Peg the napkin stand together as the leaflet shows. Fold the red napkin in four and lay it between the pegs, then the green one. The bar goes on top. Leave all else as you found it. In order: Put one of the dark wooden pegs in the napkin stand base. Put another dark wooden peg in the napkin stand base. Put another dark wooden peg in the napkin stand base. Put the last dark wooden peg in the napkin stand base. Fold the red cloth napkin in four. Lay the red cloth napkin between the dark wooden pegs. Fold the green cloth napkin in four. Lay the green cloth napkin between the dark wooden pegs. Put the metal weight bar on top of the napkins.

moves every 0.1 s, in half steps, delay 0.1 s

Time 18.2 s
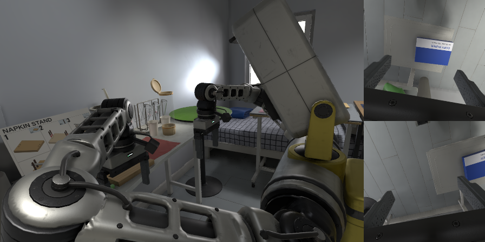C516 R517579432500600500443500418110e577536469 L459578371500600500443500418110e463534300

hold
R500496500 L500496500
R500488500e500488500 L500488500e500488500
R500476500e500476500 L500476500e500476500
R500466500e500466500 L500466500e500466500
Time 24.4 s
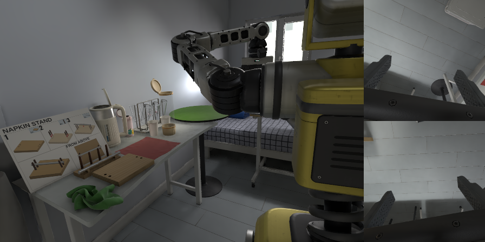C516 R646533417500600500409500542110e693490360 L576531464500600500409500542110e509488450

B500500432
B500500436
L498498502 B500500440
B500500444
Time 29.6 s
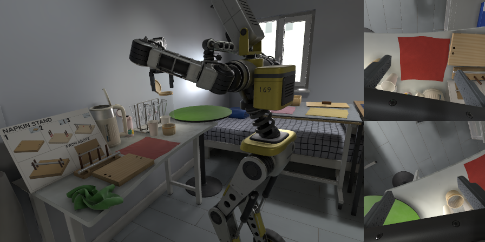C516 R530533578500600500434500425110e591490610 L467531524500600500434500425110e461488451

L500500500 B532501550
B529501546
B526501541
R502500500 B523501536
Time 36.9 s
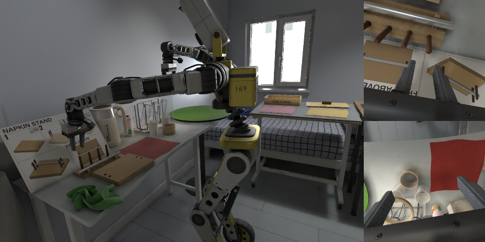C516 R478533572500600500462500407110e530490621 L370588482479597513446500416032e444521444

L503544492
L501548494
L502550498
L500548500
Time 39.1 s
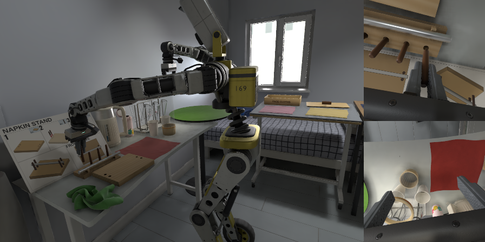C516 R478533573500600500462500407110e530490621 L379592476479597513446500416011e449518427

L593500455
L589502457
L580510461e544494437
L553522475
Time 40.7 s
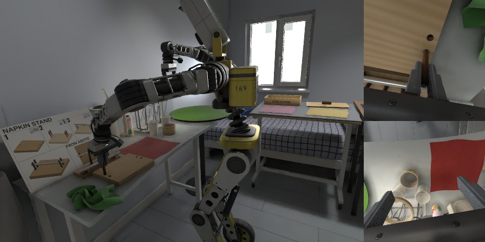C516 R478533572500600500462500407110e530490621 L404604464480597512446499416011e459520409

L500520500
L500512500
hold
hold
L500502500
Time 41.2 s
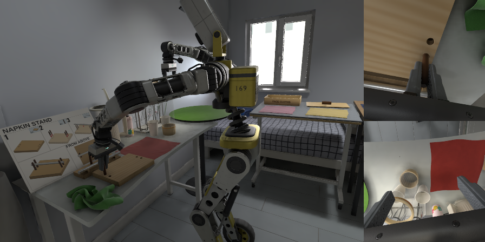C516 R478533572500600500462500407110e530490621 L404606464480597512446499416011e459521410

hold
hold
hold
L500500500
hold
hold
hold
L500500500500500500515
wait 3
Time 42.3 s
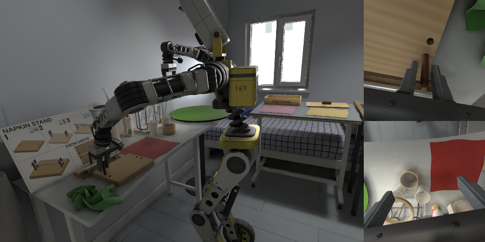C516 R478533572500600500462500407110e530490621 L404606464480597512446499416026e459521410

hold
L500490500
L500472500
L500446502
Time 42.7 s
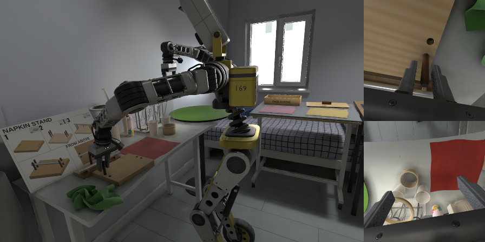C516 R478533572500600500462500407110e530490621 L404605464480597512446499416026e460520409

L497420504
L478426522
L453452549500500498504
L435478568e446494574
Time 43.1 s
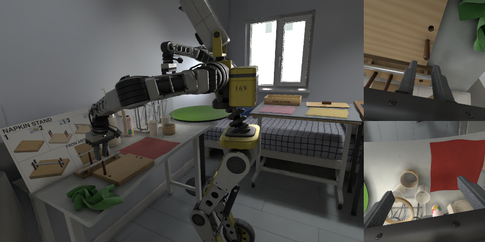C516 R478533572500600500462500407110e530490621 L400590467480597513446500416029e457517412

L428492573e446498588
L428498573e453504593
L429498571
L441500561
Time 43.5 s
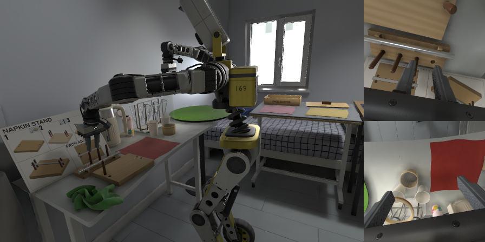C516 R478533572500600500462500407110e530490621 L385588483481597513446500416030e447518432

L456500545500500502503
L473500526
L490500510
hold
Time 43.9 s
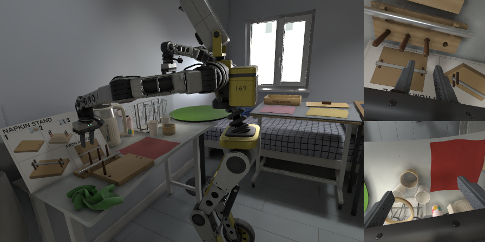C516 R478533572500600500462500407110e530490621 L377588492481597512446500416033e444520443

hold
hold
hold
L498516498
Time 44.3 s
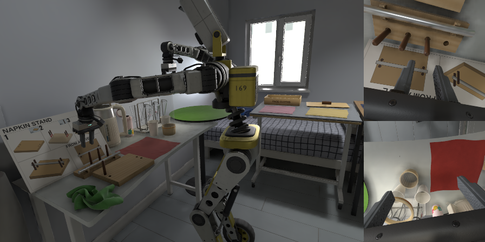C516 R478533572500600500462500407110e530490621 L377588492480597512446500416033e444520443

L496532497502500500500
L498544500
L498548500502500502500
L500550500
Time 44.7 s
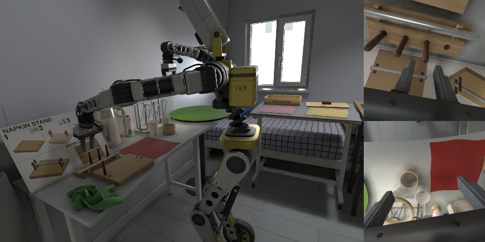C516 R478533572500600500462500407110e530490621 L377597491480597513446500416033e445524444

L500546500
L500540500
L500534500
L500520500e498504510
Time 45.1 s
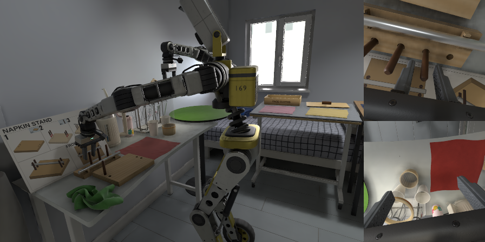C516 R478533572500600500462500407110e530490621 L377606491479597514446500416033e445529446

hold
hold
L500500500500500500467
hold
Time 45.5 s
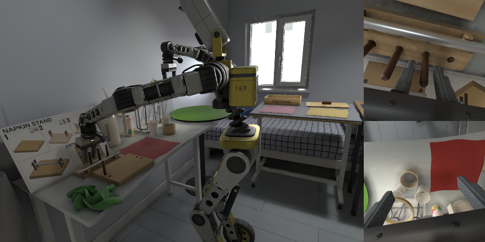C516 R478533572500600500462500407110e530490621 L376607491479597514446500416016e445529447

hold
hold
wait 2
L502478500
L502452498
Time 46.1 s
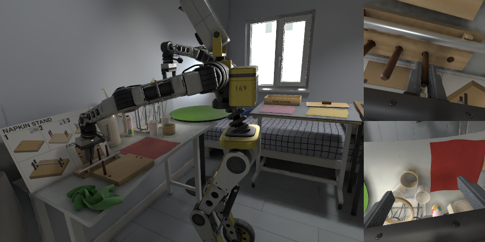C516 R478533572500600500462500407110e530490621 L377605491479597514446500416011e445528446

L507424493
L518410481
L540422458
L560446437e530460402
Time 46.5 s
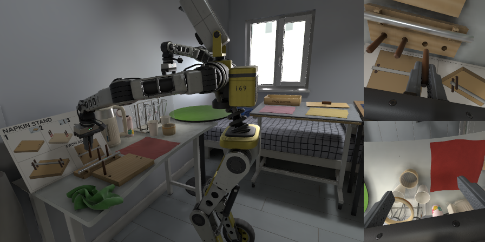C516 R478533573500600500462500407110e530490621 L381588487478597513446500416011e446519434

L570466425e544468398
L575474422
L579480422
L578484424
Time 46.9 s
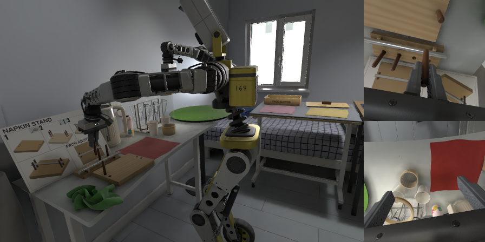C516 R478533572500600500462500407110e530490621 L397581470478597514446500416011e458514411

L574500438
L565520455
L539548474
L512566490
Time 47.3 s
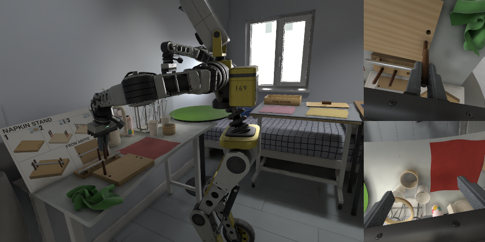C516 R478533572500600500462500407110e530490621 L410585460479597514446500416011e468516400

L500566498
L500552502
L500528500
L500510500
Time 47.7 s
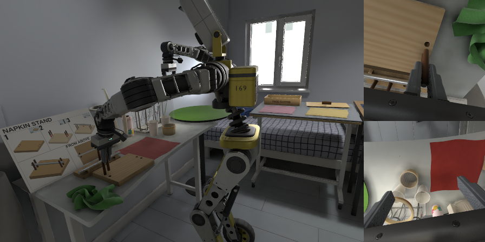C516 R478533572500600500462500407110e530490621 L410596460479597514446500416011e467518401

Le495494503
L500500500
hold
L500502500
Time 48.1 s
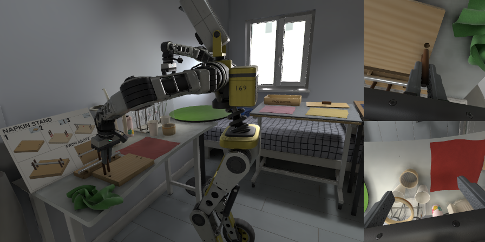C516 R478533572500600500462500407110e530490621 L410596460479597514446500416011e466518402

L500512500
L498522500498500498500
L498526500
L500524500
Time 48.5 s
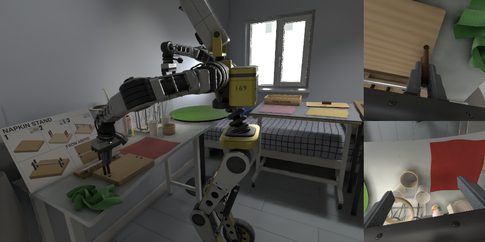C516 R478533572500600500462500407110e530490621 L410600460480597513446500416011e465519403

L502522500
L500522500
L500524498
L500520498
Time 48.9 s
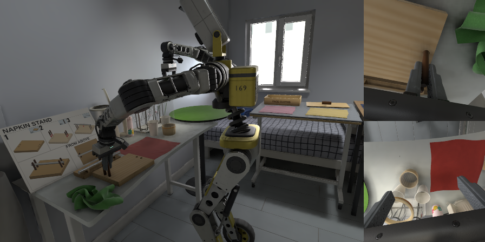C516 R478533572500600500462500407110e530490621 L410605460480597513446500416011e464520404

L500512500
hold
hold
L500500500
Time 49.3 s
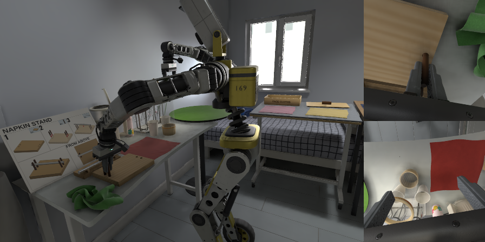C516 R478533572500600500462500407110e530490621 L410606459480597513446500416011e464521404

hold
hold
hold
L500500500500500500515
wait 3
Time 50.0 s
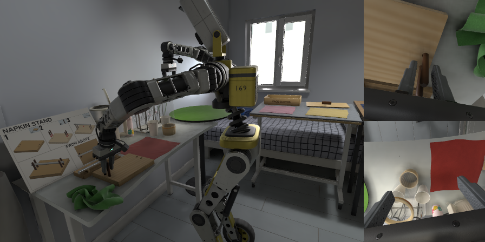C516 R478533572500600500462500407110e530490621 L410607459480597513446500416026e464521404

hold
L500486500
L500466500
L498438502
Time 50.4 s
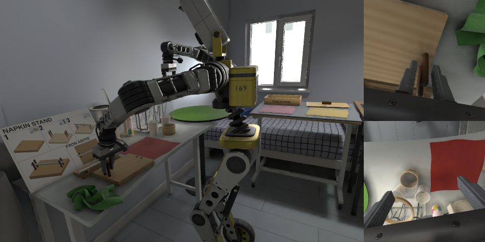C516 R478533572500600500462500407110e530490621 L410604460480597513446500416026e465520403

L495418507
L480430533
L461458562500502500503
L449482582e439492568
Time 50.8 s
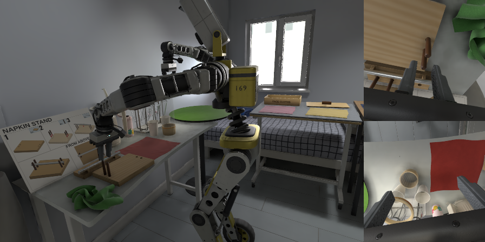C516 R478533572500600500462500407110e530490621 L407590464480597513446500416027e462517407

L444494588e439494581
L444498588e444498588
L446500588
L446498586
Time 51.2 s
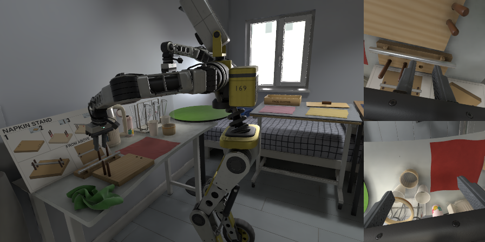C516 R478533572500600500462500407110e530490621 L395588484480597513445500416029e449516426

L447498582500500500503
L458498568
L469500549
L483500527
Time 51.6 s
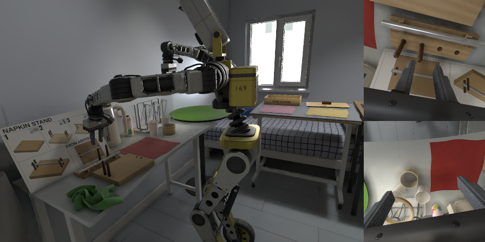C516 R478533573500600500462500407110e530490621 L385588500481597513445500416032e444519444

L494500509
L498498500502500502500
hold
hold
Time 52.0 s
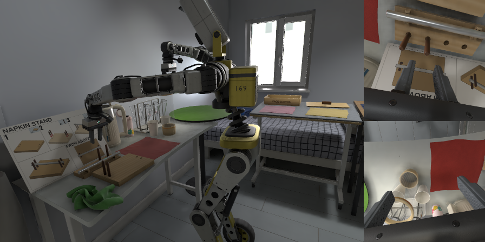C516 R478533572500600500462500407110e530490621 L383588502480597514445500416032e444519445

L500516500
L500534500498498500500
L500546500
L500550498
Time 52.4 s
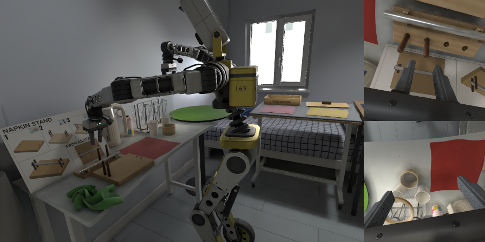C516 R478533572500600500462500407110e530490621 L383592502480597513446500416032e444522446

L500550498e500522512
L500548500e502518513
L500542500
L500534500
